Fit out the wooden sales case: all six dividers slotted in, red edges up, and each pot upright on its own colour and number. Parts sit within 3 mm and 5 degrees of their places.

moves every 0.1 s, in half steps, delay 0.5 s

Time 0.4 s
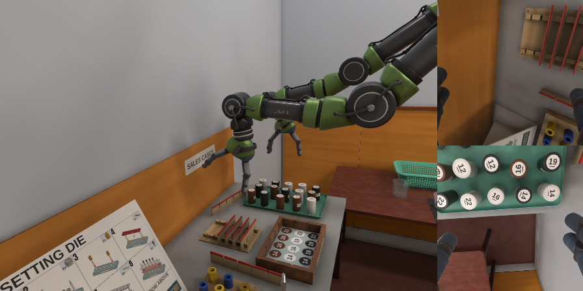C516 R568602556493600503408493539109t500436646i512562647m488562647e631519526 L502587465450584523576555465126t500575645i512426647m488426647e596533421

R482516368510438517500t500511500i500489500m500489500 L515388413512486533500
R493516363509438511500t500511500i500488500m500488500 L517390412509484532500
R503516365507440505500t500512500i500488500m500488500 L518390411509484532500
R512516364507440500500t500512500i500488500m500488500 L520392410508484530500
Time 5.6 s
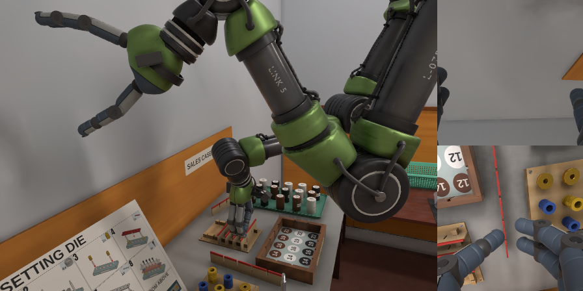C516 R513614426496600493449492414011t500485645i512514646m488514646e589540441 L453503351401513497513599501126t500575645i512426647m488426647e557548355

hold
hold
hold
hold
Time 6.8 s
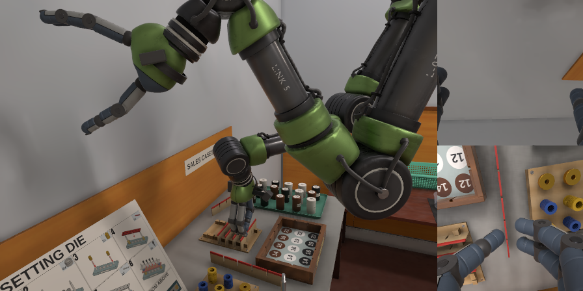C516 R513614427496600493449491414011t500485645i512514646m488514646e588539440 L454503352401513497513599500126t500575645i512426647m488426647e557548355

R502566499e495552498 L503566501e509560500
R503562501e495554498 L503562501e505558502
R503558501e497554499 L503558501e502556499
R503552501e498554501 L505552502e496554500
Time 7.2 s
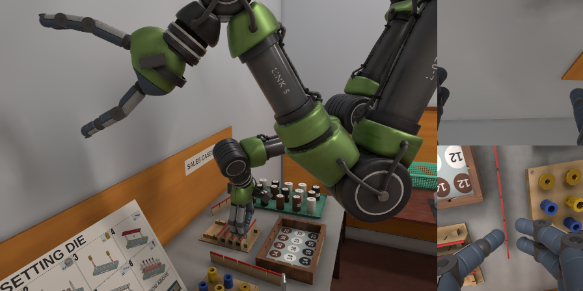C516 R514617427495600493449491414011t500485645i512514646m488514646e588543440 L454506352401513497513599500126t500575645i512426647m488426647e558552355

R503542501e500556500 L504540502e487552501
R503526501e501542502 L504524502e486536499
hold
hold
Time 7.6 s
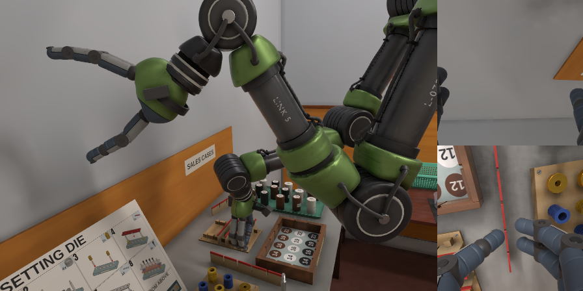C516 R513627427496600493449491414011t500485645i512514646m488514646e588551440 L454516352401513497513599501126t500575645i512426647m488426647e559562355

hold
hold
R506502506
R506506510
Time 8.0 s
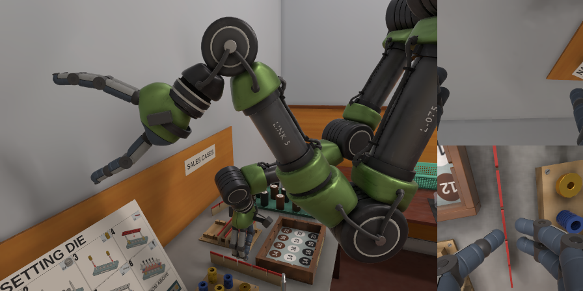C516 R513634427496600493449491414011t500485645i512514646m488514646e588559440 L454523352401513497513599500126t500575645i512426647m488426647e557568355

R506506510
hold
hold
hold
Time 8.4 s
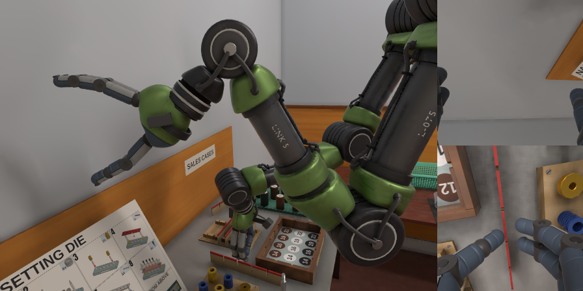C516 R514634427495600493449491414011t500485645i512514646m488514646e588559440 L454523352401513497513599501126t500575645i512426647m488426647e557568355

R503512501
R501524502
R501534502
R501536502
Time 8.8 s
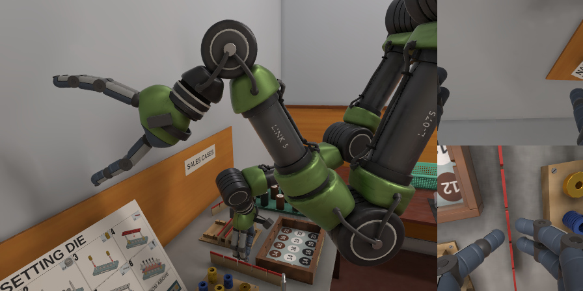C516 R514635428496600493449491414011t500485645i512514646m488514646e589560441 L454523352401513497513599500126t500575645i512426647m488426647e557568355

R503530501
R503524501500498500500t500503500i500497500m500497500
R503514501t500504500i500496500m500496500
R503508501i500496500m500496500
Rt500504500i500496500m500496500
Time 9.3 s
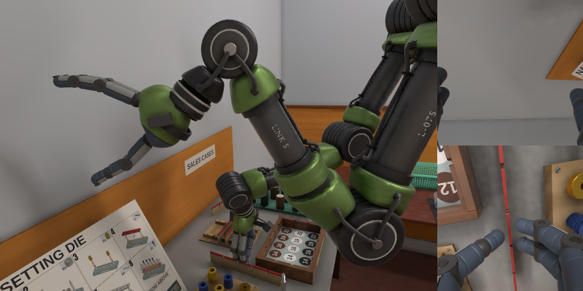C516 R514639428496600493449491414011t500485645i512514646m488514646e587558441 L454523352401513497513599501126t500575645i512426647m488426647e557568355

Rt500504500i500496500m500496500
Rt500504500i500496500m500496500
Rt500499500i500495500m500495500
Rt500503499i500497499m500498499
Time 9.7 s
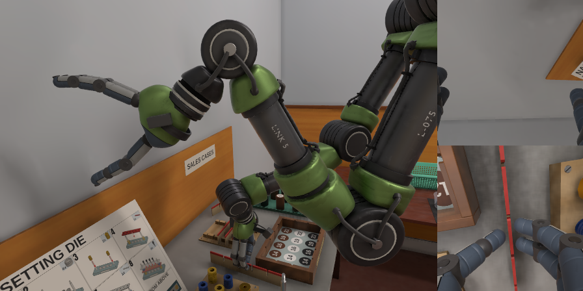C516 R514643428496600493450491414006t500488645i512511646m488511646e586558440 L454523352401513497513599501126t500575645i512426647m488426647e557568355

Rt500509496i500494497m500494497
R503492501t500516492i500491495m500491495
R501480502t500516492i500490495m500490495
R501460502i500488495m500488495
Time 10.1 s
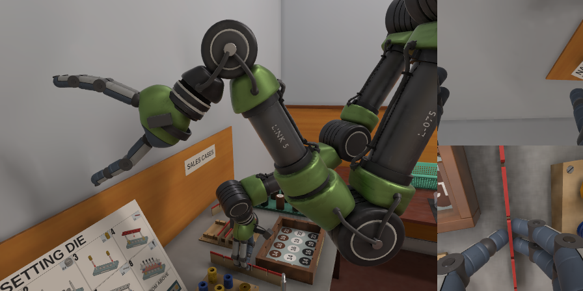C516 R514643428496600493450491414000t500491646i512508647m488508647e586558440 L454523352401513497513599500126t500575645i512426647m488426647e557568355

R503442501
R510422506500492500500
R522406515500476500500
R534410524499458498500
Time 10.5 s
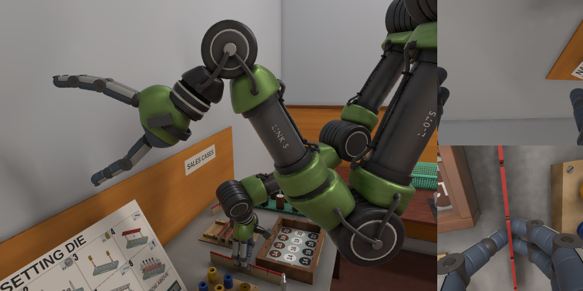C516 R514643428496600493450491414000t500492645i512507646m488507646e586558440 L454523352401513497513599500126t500575645i512426647m488426647e557568355

R547430533499444498500
R555458540501434497500
R559480543502430499500
R559492543502428499500
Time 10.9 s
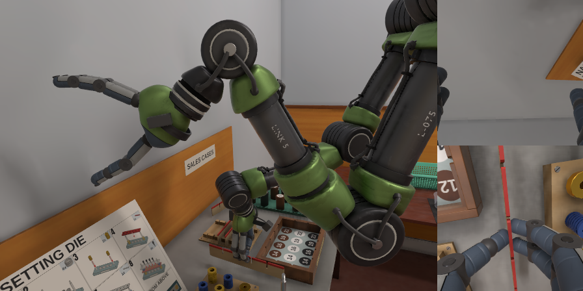C516 R514634429496600493452491413000t500492645i512507646m488507646e591561442 L454523352401513497513599501126t500575645i512426647m488426647e557568355

R558498541500428500500
R558500541500428500500
R558500541500428500500
R558498541502428499500
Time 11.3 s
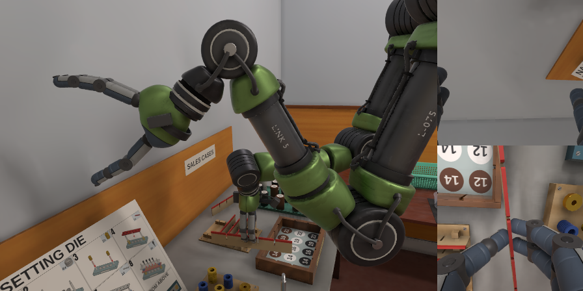C516 R521623434499600491480491402000t500492645i512507646m488507646e603567445 L454523352401513497513599500126t500575645i512426647m488426647e557568355

R558498541502428499500
R558498541502428499500
R558500541500428500500
R556500542500430500500
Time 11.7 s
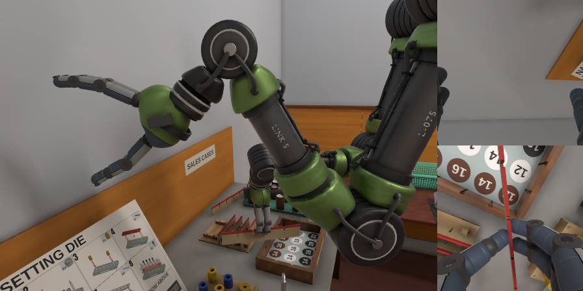C516 R530623440503600491519491402000t500492645i512507646m488507646e617571450 L454523352401513497513599500126t500575645i512426647m488426647e557568355

R558504541500430500500
R554516538502436499500
R546532532502446499500
R531536522500462500500
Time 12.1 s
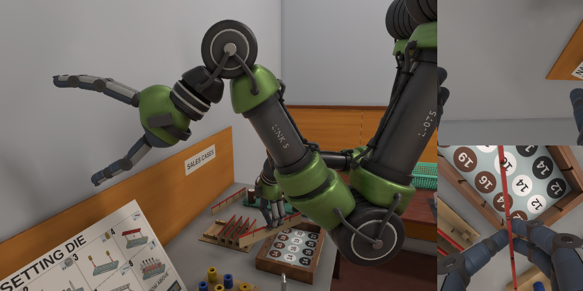C516 R539622447507600494556491418000t500492645i512507646m488507646e631574454 L454523352401513497513599500126t500575645i512426647m488426647e557568355

R519526512500478500500
hold
hold
hold
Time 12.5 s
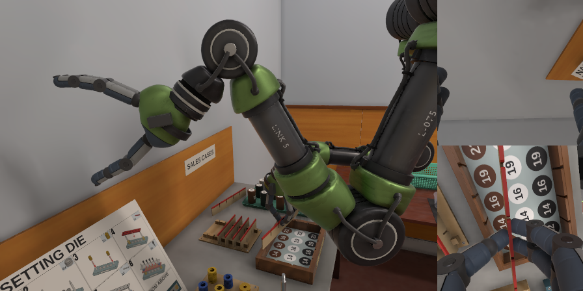C516 R547624453509600497582491444000t500492645i512507646m488507646e644573456 L454523352401513497513599500126t500575645i512426647m488426647e557568355

hold
R500510500499502498500
R498520501498502497500
R498526501
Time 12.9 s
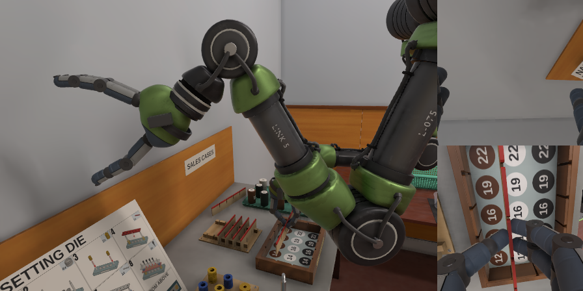C516 R550628455510600498589491455000t500492645i512507646m488507646e647573456 L454523352401513497513599500126t500575645i512426647m488426647e557568355

R498524501
R499518498
R501514497
R501510497498500501500
R502508499497500502500
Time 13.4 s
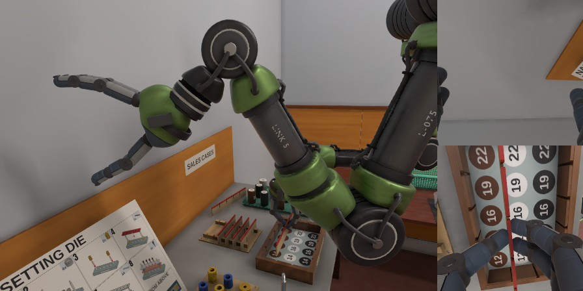C516 R550630455511599498589489455000t500492645i512507646m488507646e646573456 L454523352401513497513599500126t500575645i512426647m488426647e557568355

R504508502
R504506502497500502500
R504504502
hold
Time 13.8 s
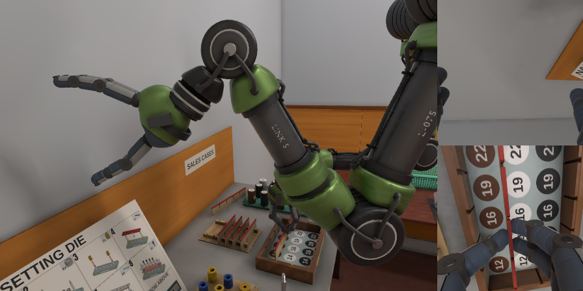C516 R550633455511599497588489455000t500492645i512507646m488507646e645573456 L454523352401513497513599500126t500575645i512426647m488426647e557568355

hold
hold
R503508501
R503518501
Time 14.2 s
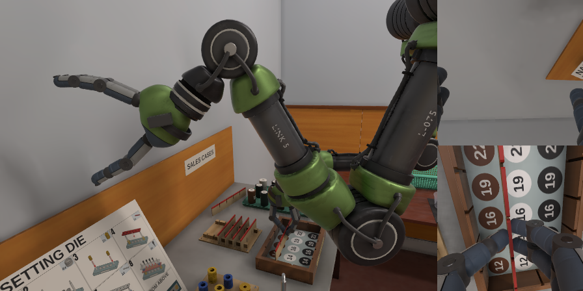C516 R550634455510599496589489455000t500492645i512507646m488507646e646573456 L454523352401513497513599500126t500575645i512426647m488426647e557568355

R503528501
R503532501
R503530501
R502524499499500503500
R502516499t500513494i500488494m500488494
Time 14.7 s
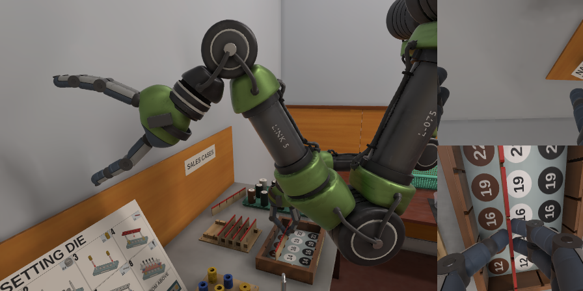C516 R550635455510599495589489455000t500492645i512507646m488507646e646573456 L454523352401513497513599500126t500575645i512426647m488426647e557568355

R502510499t500510496i500491496m500491496
R503506501500500500500t500503499i500497499m500497499
R503504501t500499500i500501500m500501500
Rt500498500i500502500m500502500
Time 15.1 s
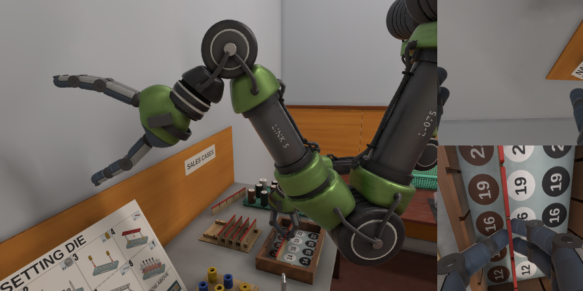C516 R550640455510599495589489455000t500492645i512507646m488507646e646573455 L454523352401513497513599500126t500575645i512426647m488426647e557568355

Rt500497500i500503500m500503500
Rt500496500i500504500m500504500
Rt500496500i500504500m500504500
Ri500504500m500504500
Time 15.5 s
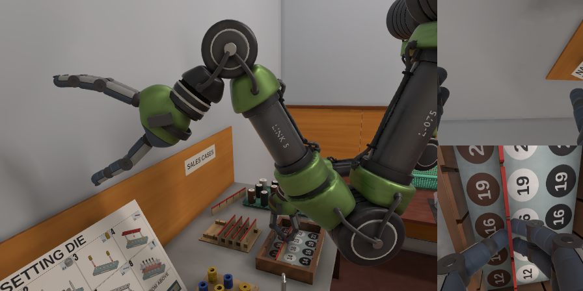C516 R550641455509599495589489455000t500492645i512507646m488507646e646573455 L454523352401513497513599500126t500575645i512426647m488426647e557568355

hold
R501484502
R499460503t500499500
R490434519
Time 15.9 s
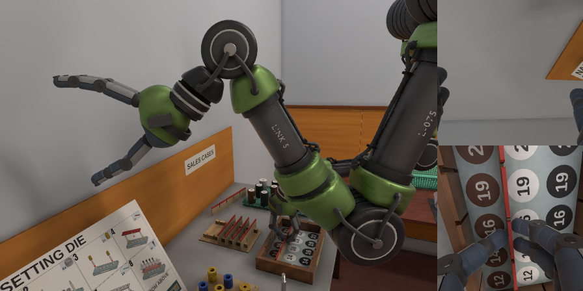C516 R550642455510599495589489455006t500488645i512511646m488511646e646573455 L454523352401513497513599500126t500575645i512426647m488426647e557568355

R477416545500504500500
R461420577500506500500
R447438601501508502500
R438460618501510502500
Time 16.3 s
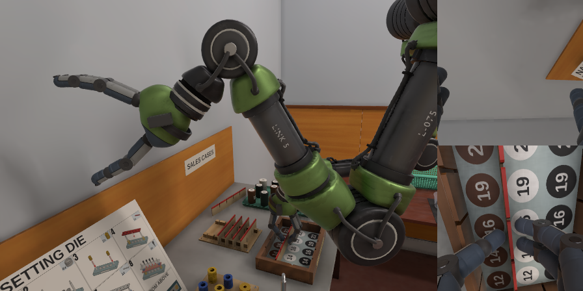C516 R550641455510599495589489455011t500486645i512514647m488514646e646573455 L454523352401513497513599500126t500575645i512426647m488426647e557568355

R435478624501510502500
R435488629503510501500
R435492629503510501500
R435492629503510501500
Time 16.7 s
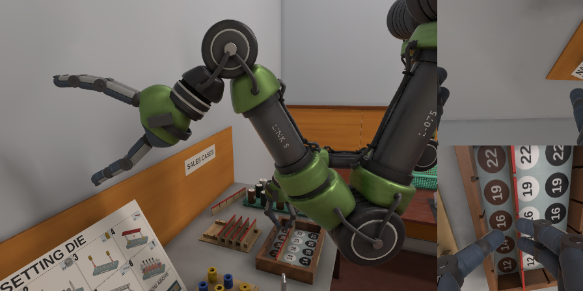C516 R546629463510599495588489453012t500485645i512514647m488514646e641574455 L454523352401513497513599500126t500575645i512426647m488426647e557568355

R432492628501510502500
R432492628501510502500
R432492628501510502500
R433492630503510501500
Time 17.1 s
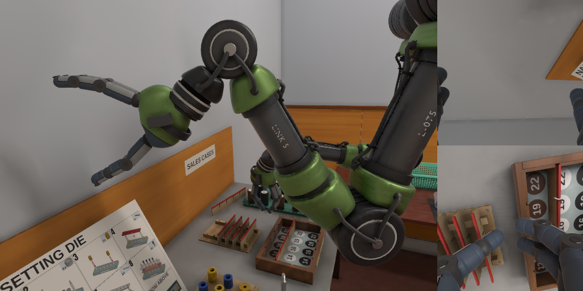C516 R535626482509599494585490448012t500485645i512514647m488514646e627573457 L454523352401513497513599500126t500575645i512426647m488426647e557568355

R434494627504510502500
R436506626502510503500
R437526621502510503500
R446544604501508502500
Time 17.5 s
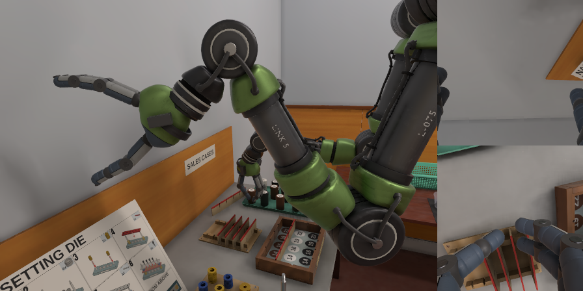C516 R524625503508599494582490444012t500485645i512514647m488514646e612570465 L454523352401513497513599500126t500575645i512426647m488426647e557568355

R463560576503506501500
R478556547
R491538521 L503498498
R498516505501502502500
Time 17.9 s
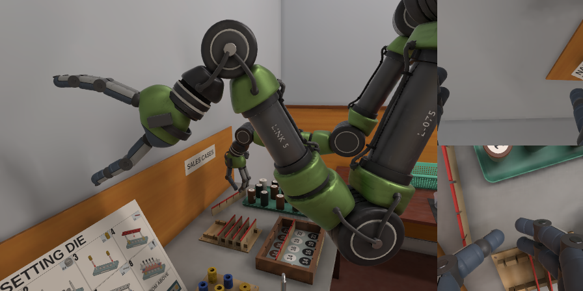C516 R513625523507600494579491439012t500485645i512514647m488514646e597562477 L454523352401513497513599500126t500575645i512426647m488426647e557568355

hold
hold
hold
hold
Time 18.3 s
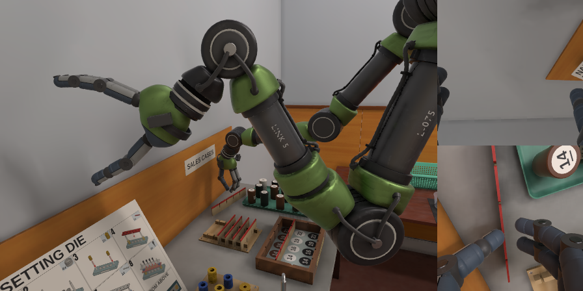C516 R506634536507600494577491437012t500485645i512514647m488514646e587554485 L454523352401513497513599500126t500575645i512426647m488426647e557568355

hold
hold
R502498499
hold
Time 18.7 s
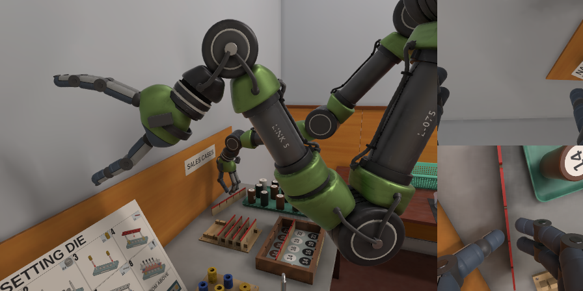C516 R506635536507600495576491436012t500485645i512514647m488514646e587554485 L454523352401513497513599500126t500575645i512426647m488426647e557568355

hold
R502512499
R502524499
R502534499
R503534501
R503528501
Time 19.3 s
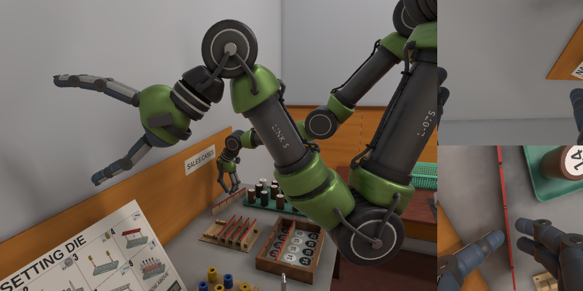C516 R506635536507600495576491436012t500485645i512514647m488514646e587554485 L454523352401513497513599500126t500575645i512426647m488426647e557568355

R503522501t500503500i500496500m500496500
R502514499t500504500i500495500m500495500
R502506499
Rt500504500i500495500m500495500
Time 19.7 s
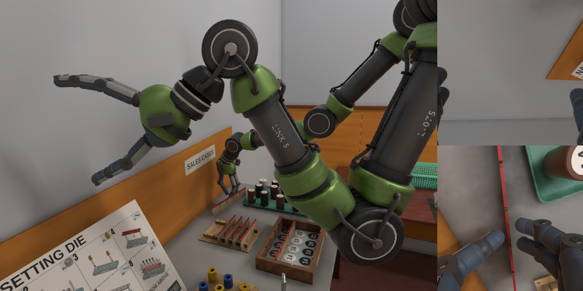C516 R506639536507600494576491436012t500485645i512514647m488514646e585552486 L454523352401513497513599500126t500575645i512426647m488426647e557568355

Rt500504500i500495500m500495500
Rt500504500i500495500m500495500
Rt500502499i500498499m500498499
Rt500507496i500494497m500494497
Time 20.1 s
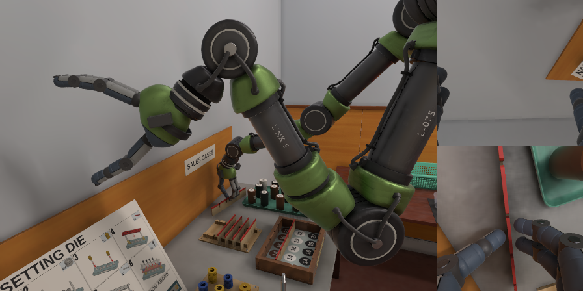C516 R506643536507600494576491436006t500488645i512511647m488511647e583550487 L454523352401513497513599500126t500575645i512426647m488426647e557568355

Rt500513493i500490495m500490495
Rt500515492i500489494m500489494
Rt500514493i500488494
Rm500489495
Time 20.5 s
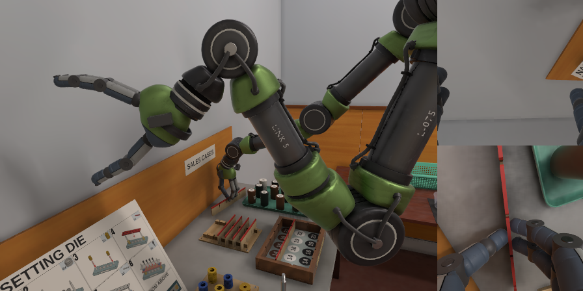C516 R506643536507600495576491436000t500490646i512507647m488507647e583550487 L454523352401513497513599500126t500575645i512426647m488426647e557568355

R504496500t500513494i500489495
hold
hold
hold
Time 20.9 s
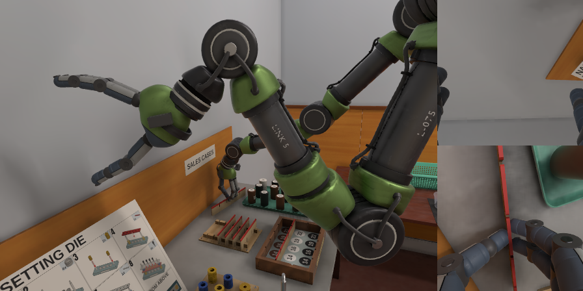C516 R506643536507600494576491436000t500492644i512506646m488507646e583550487 L454523352401513497513599500126t500575645i512426647m488426647e557568355

R502484499
R502470499
R503448498
R507432492
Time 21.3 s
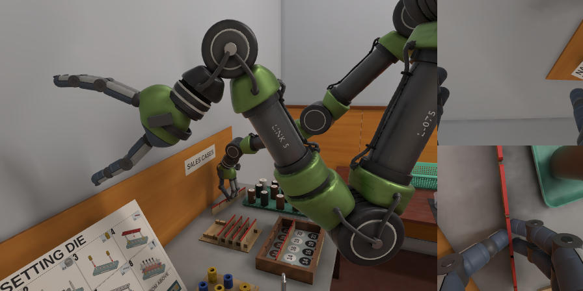C516 R506643536507600494576491436000t500492644i512506646m488507646e584551487 L454523352401513497513599500126t500575645i512426647m488426647e557568355

R521418472500498500500
R536412445500496500500
R552428418499494498500
R566448398499492498500
R574472387498492497500
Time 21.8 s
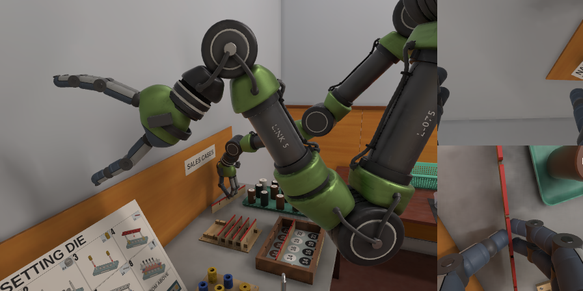C516 R506638536507600495576491436000t500492644i512506646m488507646e587554485 L454523352401513497513599500126t500575645i512426647m488426647e557568355

R576488383498490497500
R577496380498490497500
R577500380499492498500
R577500380499492498500
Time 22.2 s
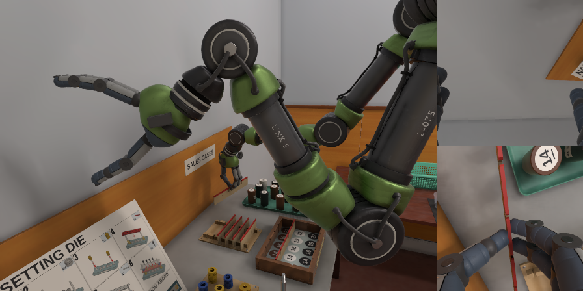C516 R511626528507600495578492438000t500492644i512506646m488507646e599563476 L454523352401513497513599500126t500575645i512426647m488426647e557568355

R575500381501492497500
R575500381500492496500
R575500381498490497500
R576500383498490497500
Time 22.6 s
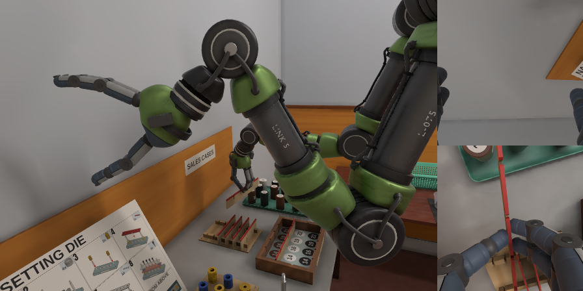C516 R523623509508600495581491442000t500492644i512506646m488507646e614570465 L454523352401513497513599500126t500575645i512426647m488426647e557568355

R576500383499492498500
R576500383499492498500
R576500383499492498500
R576504383499492498500
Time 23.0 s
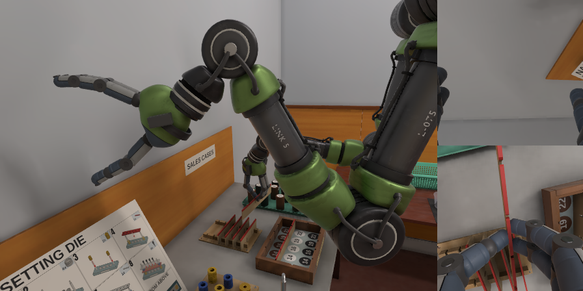C516 R535623490510599496583490445000t500492644i512506646m488507646e629573457 L454523352401513497513599500126t500575645i512426647m488426647e557568355

R575508386498492497500
R564520402498492497500
R550530426
R532528454
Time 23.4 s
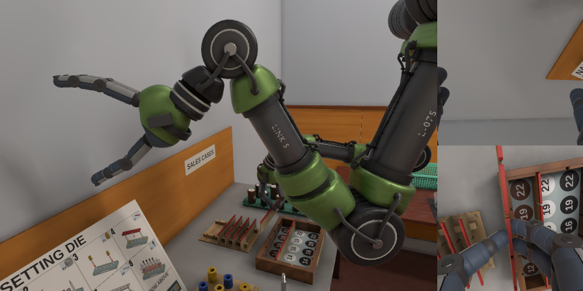C516 R546623471511599497586489449000t500492644i512506646m488507646e643573454 L454523352401513497513599500126t500575645i512426647m488426647e557568355

hold
hold
hold
hold
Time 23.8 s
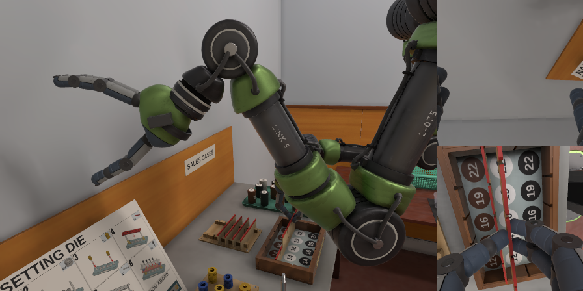C516 R558625453512599497588488453000t500492644i512506646m488507646e653572457 L454523352401513497513599500126t500575645i512426647m488426647e557568355

hold
hold
hold
R500500500
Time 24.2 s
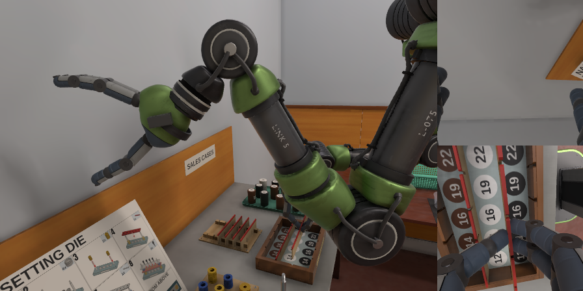C516 R560628449513599497588487454000t500492644i512506646m488507646e654572458 L454523352401513497513599500126t500575645i512426647m488426647e557568355

hold
hold
R503500501
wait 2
R503508501
R501516502
R501524502
R501522502
R502518499
R501512497
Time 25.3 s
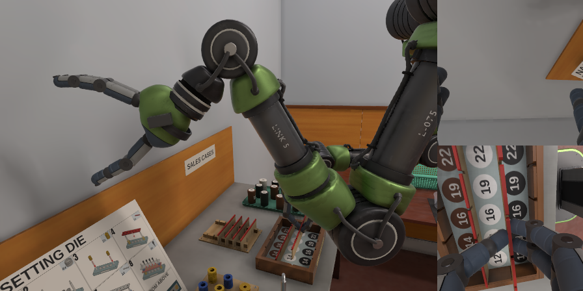C516 R560629449513599496588487454000t500492644i512506646m488507646e654572458 L454523352401513497513599500126t500575645i512426647m488426647e557568355

R501510497499500503500
R502510499497498502500
R504508502t500512495i500488495m500488495
R504506502497500502500
